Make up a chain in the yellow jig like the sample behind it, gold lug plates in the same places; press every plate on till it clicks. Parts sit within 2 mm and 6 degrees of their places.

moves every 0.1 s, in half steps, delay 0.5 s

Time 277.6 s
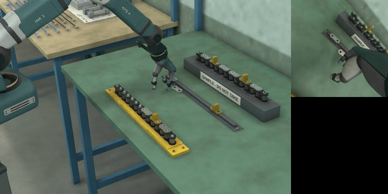C530 R499725667470594483582534545026t515519624i515575625m506544574e435607627

R537510521
R520514511
R507514502
R500512500
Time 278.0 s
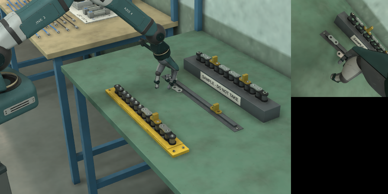C530 R503724669470594483582535545026t515519624i515575625m506544574e436610628

R498510499
R490510494i500501501
R480510489
R473508485
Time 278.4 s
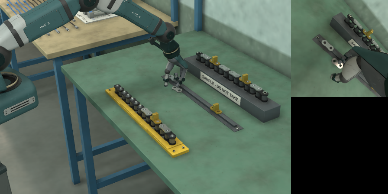C530 R511726673469594483582535545026t515519624i515575625m506544574e439619630

R471508483
R473508485
R474506486
R475500486
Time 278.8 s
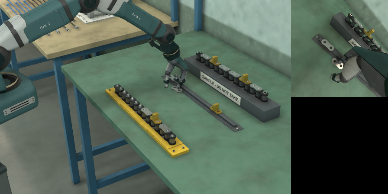C530 R510727673470594484583534545025t515519624i515574625m506544574e440619630

R475500486
R477500485i500499500
R478498487
R485496492
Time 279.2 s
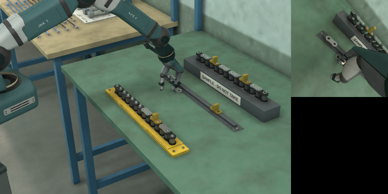C530 R505729670470594484583534545026t515519624i515575626m506544574e438615629

R495492497
R500484500
R500478500
R500484500
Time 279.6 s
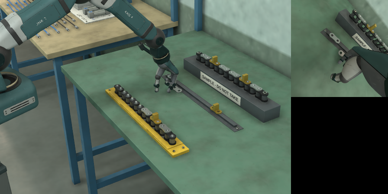C530 R500729668470594484582534545026t515519624i515575626m506544574e436610628

R500494500
hold
R500500500
R500500500
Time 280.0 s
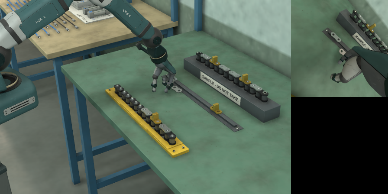C530 R499726667470594484582534545026t515519624i515575626m506544574e435607627

R507500504
R520498511
R537498521
R549498528
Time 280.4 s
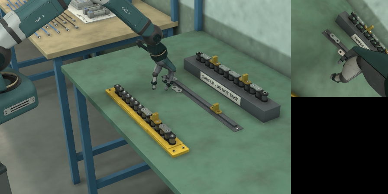C530 R499725667470594483582534545026t515519624i515575626m506544574e434607627

R546504525
R536510519
R519514509
R507514504
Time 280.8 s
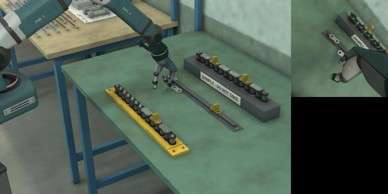C530 R500725668470594483582535545026t515519624i515575626m506544574e435608628

R500512500
R498510499
R490510494i500501500
R480510489
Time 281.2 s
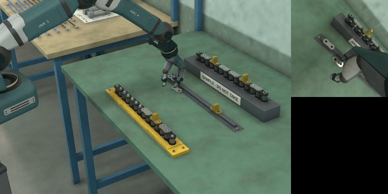C530 R509725672469594483582535545026t515519624i515575626m506544574e439617630

R473510485
R471508483
R473506485
R473506485
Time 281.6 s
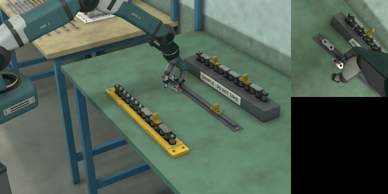C530 R510727673470594484583534545025t515519624i515574626m506544574e439618630

R473506485
R473506485
R473506485
R473506485
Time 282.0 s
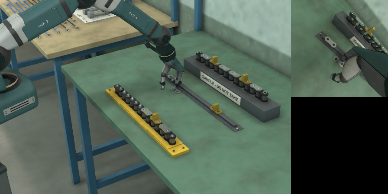C530 R506728671471594484583533545025t515519624i515574625m506544574e438615629

R480502489
R490496494i499500500
R498488499
R500480500
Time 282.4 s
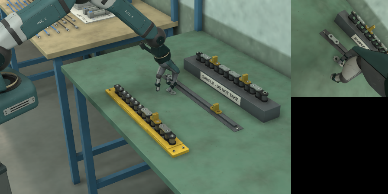C530 R501728668471594484583533545026t515519624i515575626m506544574e436610628

R500484500
hold
hold
hold
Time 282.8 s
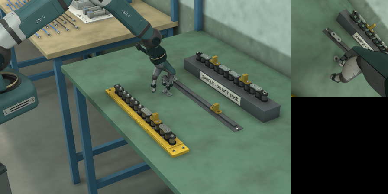C530 R498727666470594484583534545026t515519624i515575626m506544574e435608627

R499494498501500498500
R498490499504500493500
R498480499507500488500
R498472499510500483500
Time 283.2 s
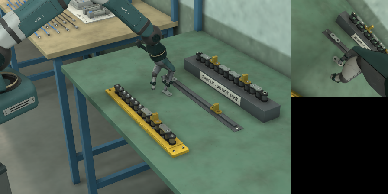C530 R498725666470594483582534545026t515519624i514575626m506544574e434606627

R498462499512500476500
R495460497515500473500
R495462497514500474500
R495468497513500478500
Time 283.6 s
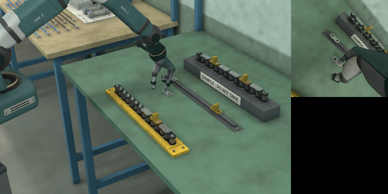C530 R498724666472595485583532545026t515519624i514575626m506544574e434605627

R498476499508500485500
R498486499506500490500
hold
hold
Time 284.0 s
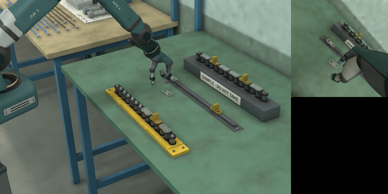C530 R498717666487599493587514547026t515519624i514575626m506544574e428596624

hold
R500500500
hold
Rt500497501i500504501
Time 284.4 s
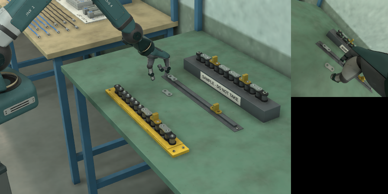C530 R498712666500600500588501548026t515519624i514575626m506544574e425591622

Rt500488501i500515501
Rt500477500i500522500
Rt500474498i501524497
Rt500480497i501516497
Rt500490498
hold
